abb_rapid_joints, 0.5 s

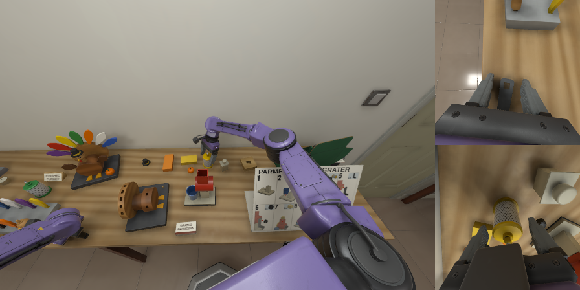R joints 88 24 67 50 -37 -82 117, 635 -181 918, -6 25 -97, -97 -26 -1, 80. L joints 106 59 34 99 -111 -68 -42, 517 470 869, 30 49 -82, 85 -53 -1, 52. Torso joints 829. Base. Camera 125 -31 1547, 65 -27 -71, -38 -92 0
T_ROB_R: MoveAbsJ [87.8,23.7,67.5,49.8,-36.8,-81.7,116.9], vmax, fine, tool0;
T_ROB_R: g_MoveTo 80.1;
T_ROB_L: MoveAbsJ [106.1,58.6,33.9,99.1,-111.3,-68.1,-41.6], vmax, fine, tool0;
T_ROB_L: g_MoveTo 52.5;
Set_torso [828.5];
Set_base [0.0,0.0,0.0];

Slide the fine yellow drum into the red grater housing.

T_ROB_R: MoveAbsJ [87.8,23.5,67.5,49.4,-36.6,-82.0,116.8], vmax, fine, tool0;
T_ROB_R: g_MoveTo 65.1;
T_ROB_L: MoveAbsJ [106.2,58.6,33.9,99.1,-111.2,-68.1,-41.8], vmax, fine, tool0;
T_ROB_L: g_MoveTo 42.1;
Set_base [0.1,0.0,0.0];
